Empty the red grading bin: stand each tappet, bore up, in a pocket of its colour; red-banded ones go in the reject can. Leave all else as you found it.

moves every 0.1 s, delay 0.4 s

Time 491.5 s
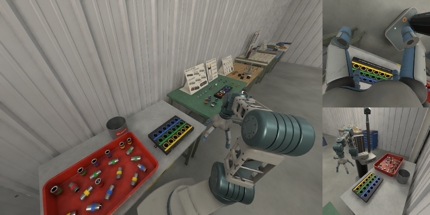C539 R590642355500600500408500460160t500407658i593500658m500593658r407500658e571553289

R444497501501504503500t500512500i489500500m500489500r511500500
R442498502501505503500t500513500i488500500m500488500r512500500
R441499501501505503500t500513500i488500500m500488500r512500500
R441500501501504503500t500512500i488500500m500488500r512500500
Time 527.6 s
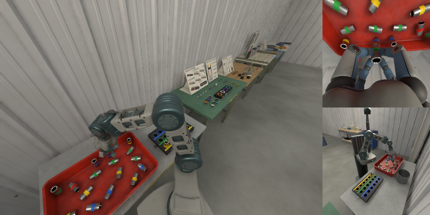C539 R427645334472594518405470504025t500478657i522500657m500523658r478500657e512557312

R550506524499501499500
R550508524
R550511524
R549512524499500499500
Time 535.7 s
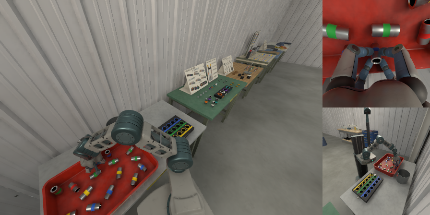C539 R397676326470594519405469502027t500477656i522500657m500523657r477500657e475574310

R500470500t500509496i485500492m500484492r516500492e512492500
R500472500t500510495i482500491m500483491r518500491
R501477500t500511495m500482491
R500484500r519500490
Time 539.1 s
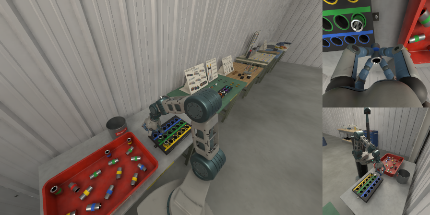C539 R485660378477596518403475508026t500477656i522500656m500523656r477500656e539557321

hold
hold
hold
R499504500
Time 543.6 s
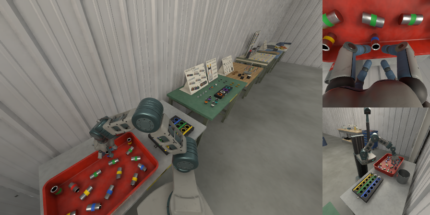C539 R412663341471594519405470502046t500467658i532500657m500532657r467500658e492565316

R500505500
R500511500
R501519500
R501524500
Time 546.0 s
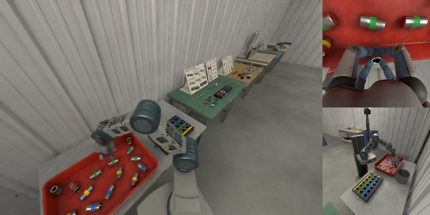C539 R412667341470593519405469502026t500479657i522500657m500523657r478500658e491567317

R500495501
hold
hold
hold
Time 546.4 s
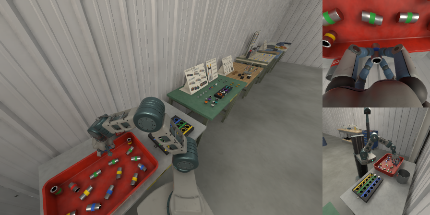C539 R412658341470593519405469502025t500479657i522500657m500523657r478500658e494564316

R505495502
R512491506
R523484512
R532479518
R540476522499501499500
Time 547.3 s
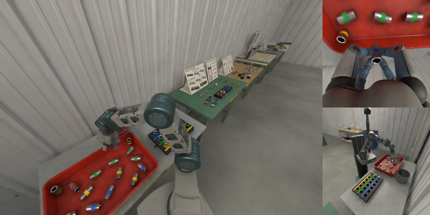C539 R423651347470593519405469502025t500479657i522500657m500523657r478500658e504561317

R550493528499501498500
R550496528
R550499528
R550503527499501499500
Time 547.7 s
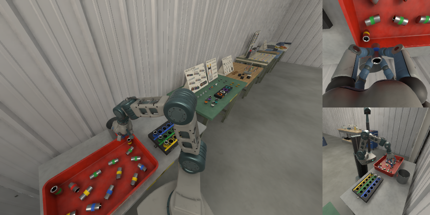C539 R442643358471594519405470504025t500479657i522500657m500523657r478500658e520556317

R550506527
R549511527499501498500
R548514527
R547518527500501499500e515506510
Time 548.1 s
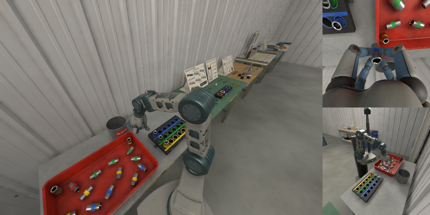C539 R463642370473594518404472504025t500479657i522500657m500523657r478500658e533555317

R545521525500501499500
R541525522500501499500
R533528518500501499500
R523528513500501499500
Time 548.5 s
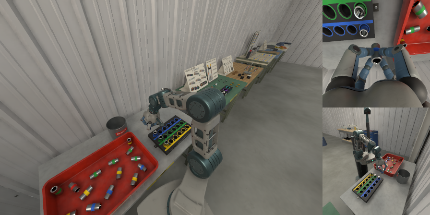C539 R483648381475595517404473506025t500479657i522500657m500523657r478500658e540555318

R514524507
R506518503
R501512500
Rt500513494i480501489m499478489r523501488
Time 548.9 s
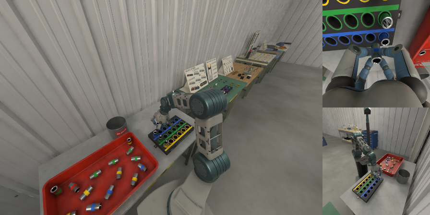C539 R499659390476596517404475507025t500479657i522500657m500523657r478500658e545558324

hold
R500499500i480501489m499478489r523501488
Ri480501490m499478489r523501488
Ri480501490m499478489r523501488
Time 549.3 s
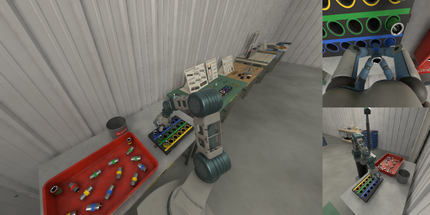C539 R501666391476596517403475507025t500479657i522500657m500523657r478500658e544561329

R500502499i480501490m499478489r523501488
R501506499i480501490m499478489r523501488
R501510499i480501489m499478489r523501488
R501510499i480501489m499478489r523501488
R500510499i480501489m499478489r523501488
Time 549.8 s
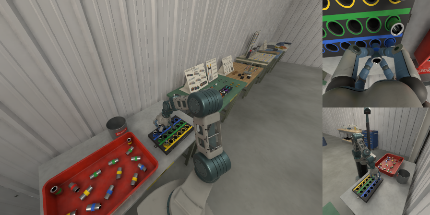C539 R501666391477596518403475507025t500479657i522500657m500523657r478500658e544561329

R500510500i480501490m499478489r523501488
R500511500t500507497i490501495m499488495r512501495
R500511500t500499500i500500499m500501500r501500500
R500508500t500498500i502500500m500502500r498500500
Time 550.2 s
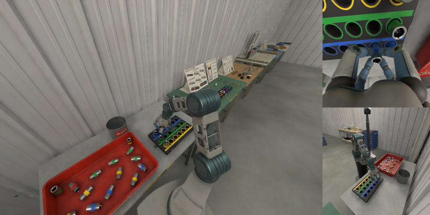C539 R502670391477596517403475507025t500479657i522500657m500523657r478500658e543562330

Rt500496500i504500500m500504500r496500500
Rt500494500i506500500m500505499r493500499
Rt500494500i506500500m500505499
Rt500497500i503500501m500502500r497500500
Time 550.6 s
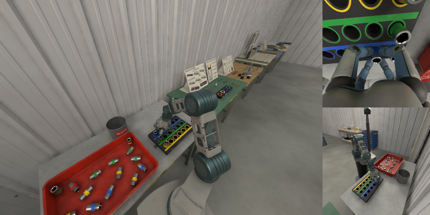C539 R501675391477596517403475507028t500477657i523500657m500524658r477500658e542563333

R500499500r499500500
R500491500
R500481500
R499466499
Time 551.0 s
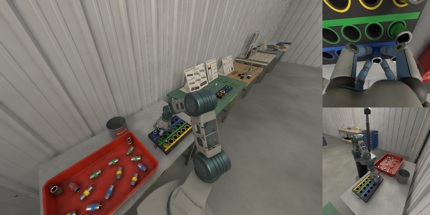C539 R502675391477596518403475507039t500471657i529500657m500530657r471500657e542563333

R496457497t500494500i506500500m500506500r494500500
R487460490500499500500t500488500i512500500m500512500r488500500
R476471481500497500500
R464484472500496500500
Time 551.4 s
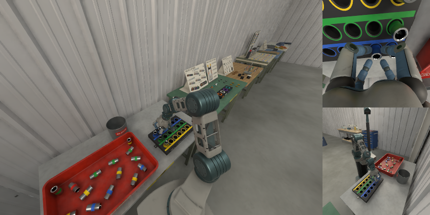C539 R502670391477596518403475507040t500471657i529500658m500529657r471500658e543562331

R457493467501496501500
R453498464501496501500
R453500464501495501500
R453501464501495501500
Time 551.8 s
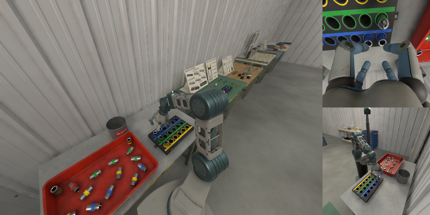C539 R495655385476595518403475505061t500460657i540500658m500540658r460500658e544557322

R454501464501496501500
R454501463502496501500
R454502464502495501500
R454503464501495501500e477503498
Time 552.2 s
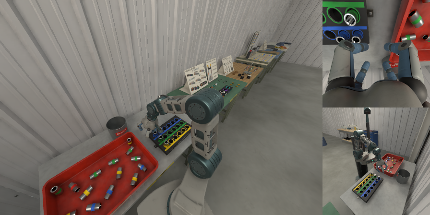C539 R476654371474595518404473498063t500459657i541500658m500541657r459500658e539555317

R454503464501496502500e475505498
R454504463502496502500e472507495
R454504464502495501500e467505496
R455505464502495501500e464504495
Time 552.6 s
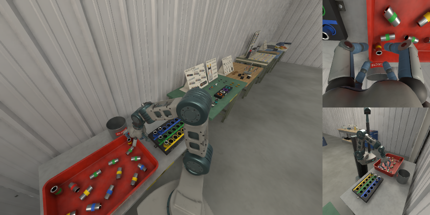C539 R457655355471594518404472492063t500459657i541500658m500541657r459500658e531555316

R454505465502496501500e463506493
R454506463502496501500e463510490
R454506463501496502500
R454507464501495502500
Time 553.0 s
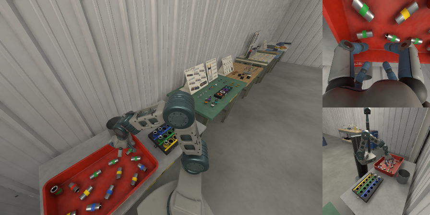C539 R437657340469593519405471485063t500459657i541500658m500541657r459500658e519557314

R454507465502496502500
R454507464502496501500
R455508464502496501500
R455509465502495502500
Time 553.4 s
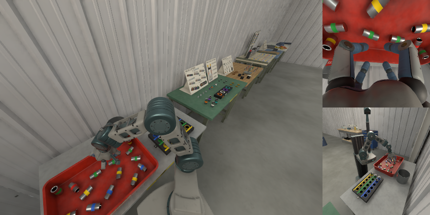C539 R418659325466592518407470479063t500459657i541500658m500541657r459500658e503561310

R455510465502495502500
R457511466502496502500
R461512469502497501500
R472510477502497501500
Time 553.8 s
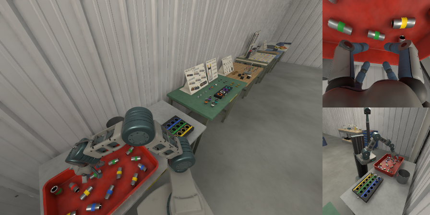C539 R399663310465592519408470473063t500459657i541500658m500541657r459500658e486566304

R483507487
R493503495
hold
R500500500
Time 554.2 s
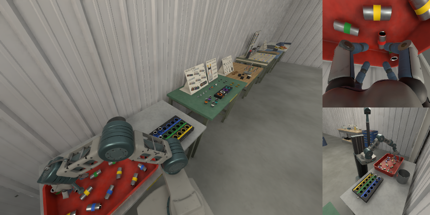C539 R382667296462591519410470467063t500459657i541500658m500541657r459500658e470573296

hold
hold
R500505501
R501511501
R501519501500499501500
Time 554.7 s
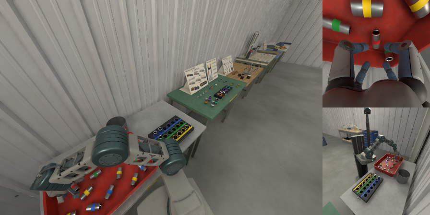C539 R379669294462590520411469466063t500459657i541500658m500541657r459500658e466576293

R501523500
R500524500e494513499
R500521500t500506500i493500500m500494500r506500500e495512499
R500515500t500512500i487500500m500488500r512500500e498509500
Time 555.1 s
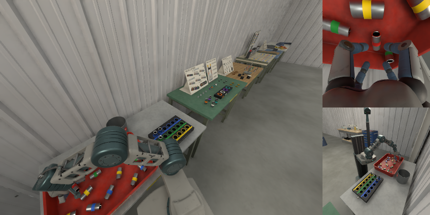C539 R379672294461590520411469466063t500459657i541500658m500541657r459500658e465577293

R500508500t500512500i487500500m500488500r512500500
R500503500t500511500i488500500m500488500r512500500
Rt500501499i497500498m500499499r502500499
Rt500503497i492500495m500497497r503500497
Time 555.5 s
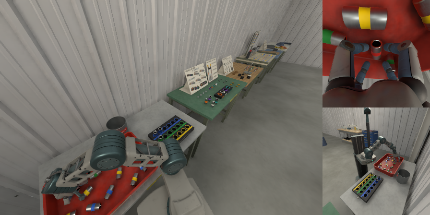C539 R379681294461590519412469465057t500462657i538500658m500539658r462500658e463581292

Rm500498497r502500497
Rt500508498i488500497m500493498r506500498
Ri489500497m500495499
R501495500
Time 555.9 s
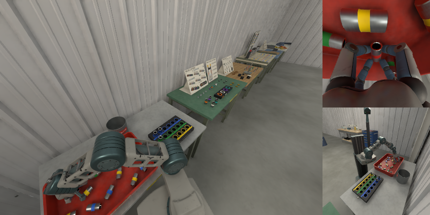C539 R379682294461590519412469465040t500469658i532500658m500528657r472500657e462583292

R500490500
R500483500
R500479500501500501500
R500474500502500502500
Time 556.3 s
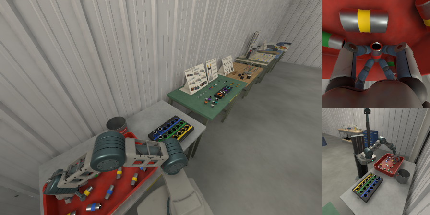C539 R379682294461590519412469465034t500470657i531500658m500522654r477500655e462583292

R501470500502500503500
R501468500502500503500
R501468501502500504500
R500472499502500504500
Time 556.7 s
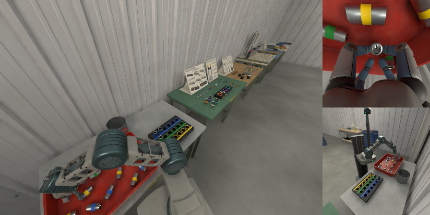C539 R379676294460589520412468465033t500470658i531500658m500522654r478500655e465580293

R500476499502500503500
R501483499501500502500
R500488500
hold
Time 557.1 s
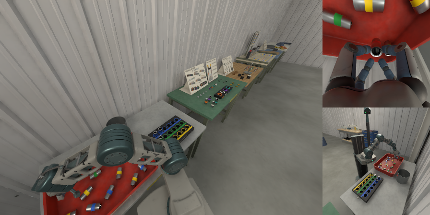C539 R380663294455586522414464464033t500470658i531500658m500522654r478500655e470574293

hold
hold
R502495506t500510496i485500494m500496498r504500498
R505491514500501499500i484500494m500495498r505500498
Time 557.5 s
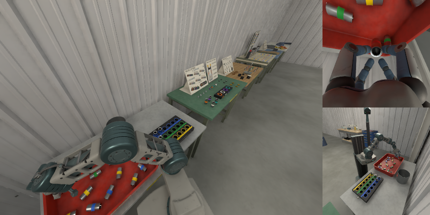C539 R379656294453585523415463463033t500470658i531500658m500522654r478500655e473571293

R509485526500501497500i483500494r505500498
R512481536499501496500
R514477546499502496500
R517477550499502495500
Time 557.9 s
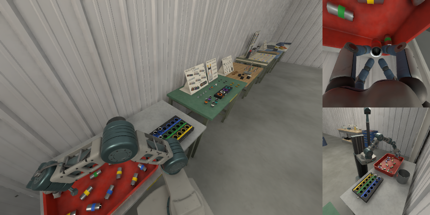C539 R380655296453585523415463463031t500470657i531500658m500520654r480500654e474571293

R517479552499501494500
R517482553499501494500
R517484554500502494500
R517485553500502495500
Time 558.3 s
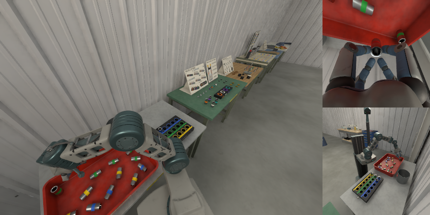C539 R385647311458588524412467466028t500470657i531500658m500517653r483500653e478567300

R517487554499502495500
R517489555499501495500
R518491555500502494500e500506520
R518493554500502494500e497509521
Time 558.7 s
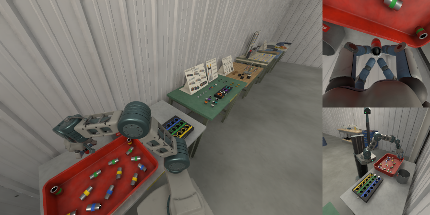C539 R392640333466591524409474467028t500470657i531500658m500517652r484500652e483564309

R518495555500502494500
R517497556500501495500
R517500555500501495500
R517502554500502495500
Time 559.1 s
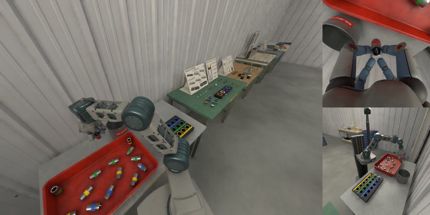C539 R399636356474594523407481470028t500470657i531500658m500517652r484500652e484565318

R516505551500502495500
R514507545500502495500
R511506533
R507503521500501498500
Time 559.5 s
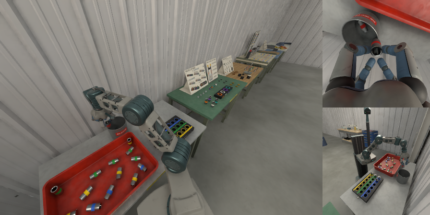C539 R407635379481596523405489471028t500470657i531500658m500517652r484500652e481569328

R504501510
hold
hold
hold
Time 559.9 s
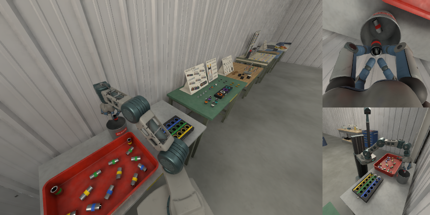C539 R412638396487597523404494473028t500470657i531500658m500517652r484500652e477575336

hold
R500504500
R501510500
R501519500
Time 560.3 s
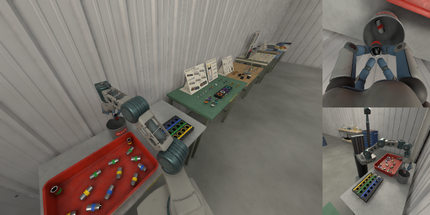C539 R412638398488597523404494474028t500470657i531500658m500517652r484500652e475576338

R500526500500499500500
R501531500
R500533500500499500500
R501530500
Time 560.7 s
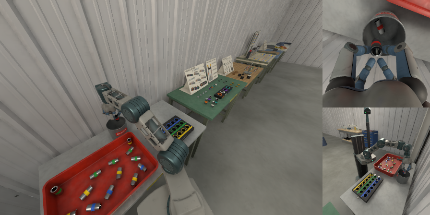C539 R413641398488597523404494474028t500470657i531500658m500517652r484500652e476577338

R500526499t500507497i487501495e500510504
R501519499t500502499i496500499
R501512500t500499500i501500500m500501500r499500500
R500505500t500497500i503500500m500503500r497500500
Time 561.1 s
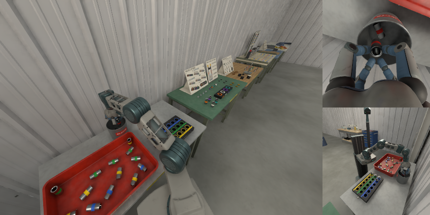C539 R413655398488597523404495473028t500470657i531500658m500517652r484500652e476579339

R500501500t500496500i504500500m500506501r494500501
Rt500494500i505500499m500513503r487500503
Rt500497500i503500499m500513504r486500504
Rm500511503r488500503
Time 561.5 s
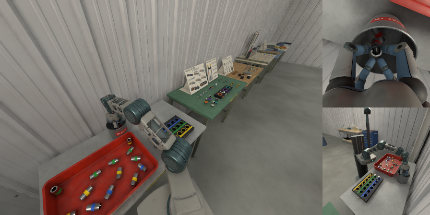C539 R413662398488597523404495473030t500468657i533500659m500518652r483500652e476582341

Rm500507502r492500502
Rm500505501
Rm500503501r497500501
hold
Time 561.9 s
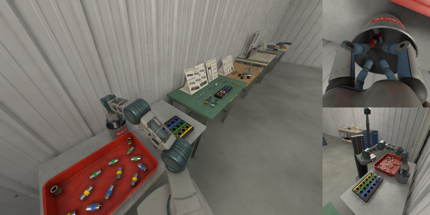C539 R413662398488597523404495473048t500463657i537500658m500530656r471500656e476582341

hold
hold
R500493500
R500484499
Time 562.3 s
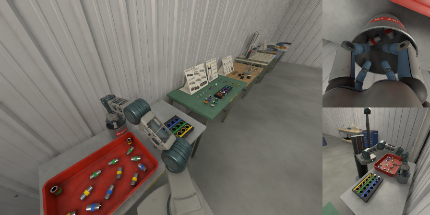C539 R413662398488597523404495473053t500463657i537500657m500536657r465500657e476582341

R502474494500502500500
R505469486500505500500t500496500i504500500m500505500r495500500
R508471472501509501500
R512478460501512502500
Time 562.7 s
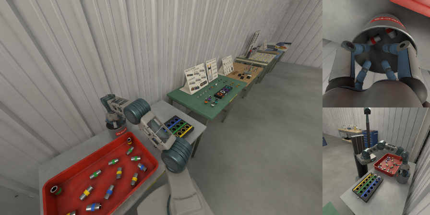C539 R413660398488597523404495473054t500463657i537500657m500536657r464500657e476582341

R515487451502515503500
R516495447502517503500
R516502444502518503500
R517506444501518503500e521487473
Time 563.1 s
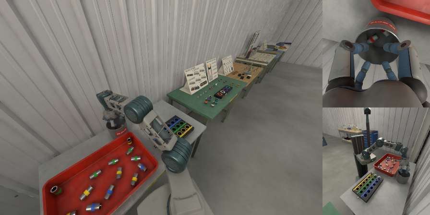C539 R415649390489596525402493481061t500460657i540500657m500540657r460500657e480575335

R517510444501517504500
R517513445502517504500
R516517446502517504500
R515520447502517504500
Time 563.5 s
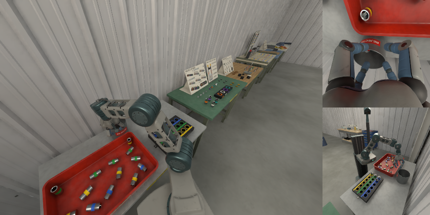C539 R422647368490595530401488505062t500459657i541500657m500541657r459500657e489565323

R516523448502517505500
R515525450502516505500
R513527456501515504500
R511526463501513504500
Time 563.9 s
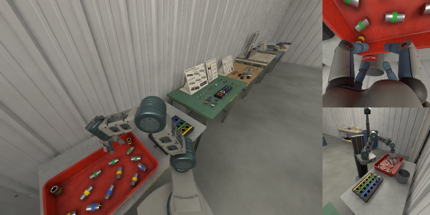C539 R429653346492593536406481528063t500459657i541500657m500541657r459500657e496561313

R508520474501509503500e495508486
R505513485500505502500
R503507494
R500503498499501500500
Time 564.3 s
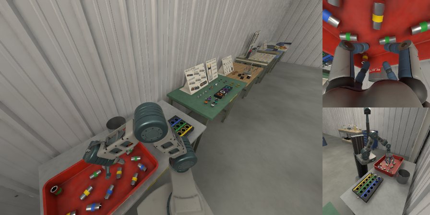C539 R435663326494591540416473548063t500459657i541500657m500541657r459500657e495561304

R500500500
hold
hold
R500500500
